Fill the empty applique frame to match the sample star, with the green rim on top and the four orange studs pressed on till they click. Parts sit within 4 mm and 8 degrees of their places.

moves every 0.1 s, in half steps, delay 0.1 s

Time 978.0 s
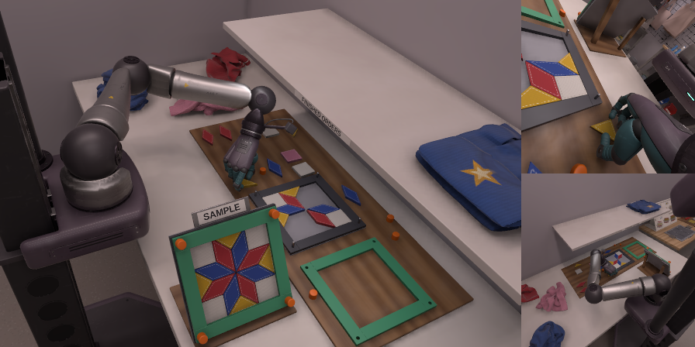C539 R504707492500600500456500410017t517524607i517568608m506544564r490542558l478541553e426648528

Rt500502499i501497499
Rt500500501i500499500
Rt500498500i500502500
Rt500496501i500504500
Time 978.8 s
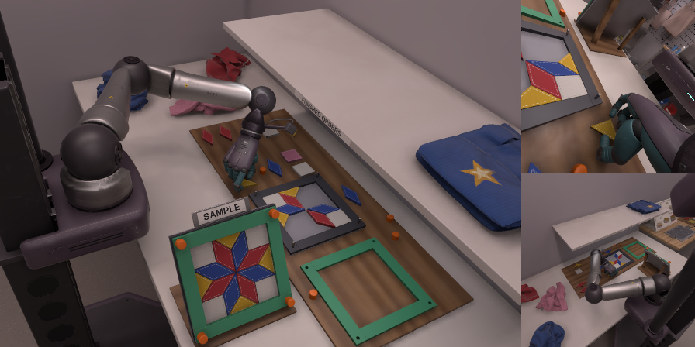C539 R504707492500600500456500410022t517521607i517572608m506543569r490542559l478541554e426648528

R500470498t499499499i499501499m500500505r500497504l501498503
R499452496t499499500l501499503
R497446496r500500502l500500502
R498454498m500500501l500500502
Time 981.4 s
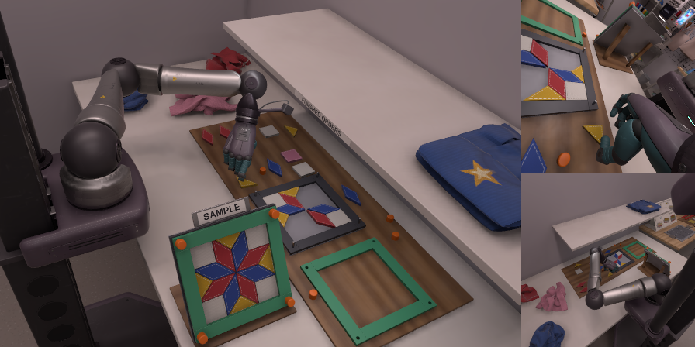C539 R504697492500600500486500401023t516520607i516573607m506543574r490541566l479539560e419649528

R500498498500400500500
R499498496500400498500
R500498498500400498500e416476479
R499498496500400498500
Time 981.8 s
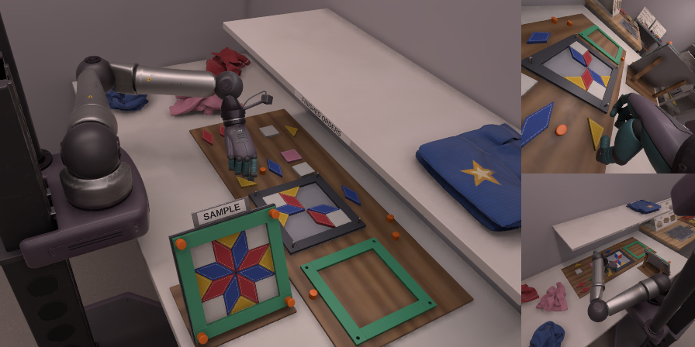C539 R504697492500600500543501410023t516520607i516573607m506543574r490541566l479539560e404648526

R498498498500400498500e444448479
R497498496500402498500
R497498496500406498500e481408483
R499500496500412498500e506402487
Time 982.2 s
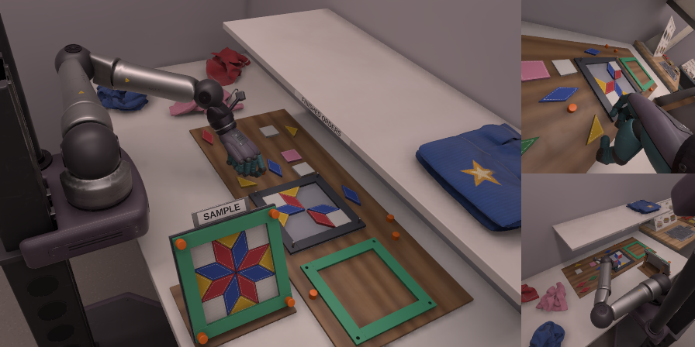C539 R504697492500600501586501449023t516520607i516573607m506543574r490541566l479539560e393639522

R499498496500416498500
R499498496500416498500e540434497
R499500496500414500500e553472512
R502498498500410498500
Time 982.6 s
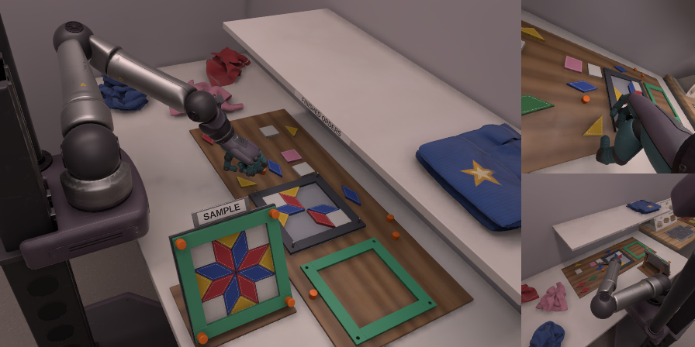C539 R504697492499600500600501497023t516520607i516573607m506543574r490541566l479539560e396623521

R504496499500404498500
R502496498502400498500e612512526
R502498498502398498500
R500498498502402500500
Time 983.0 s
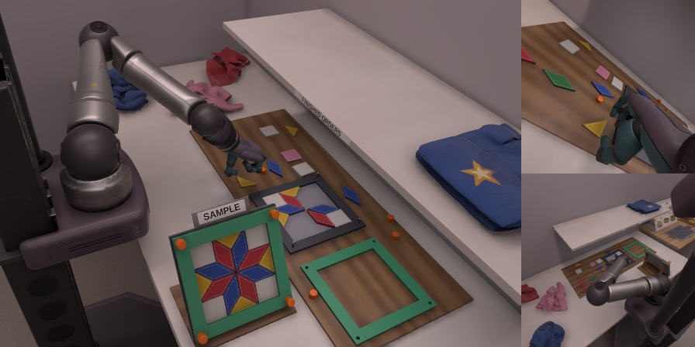C539 R504697492500600500587501550023t516520607i516573607m506543574r490541566l479539560e410624524

R500498498502412500500
R500498498502426502500e599506498
R497500496502448502500
R498500498500470502500
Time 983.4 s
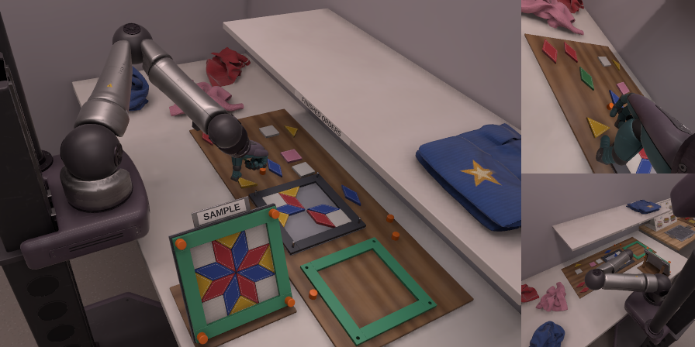C539 R504697492500600500552500585023t516520607i516573607m506543574r490541566l479539560e430624525

R498504498
R500510498500496500500
R500522498
R502530498
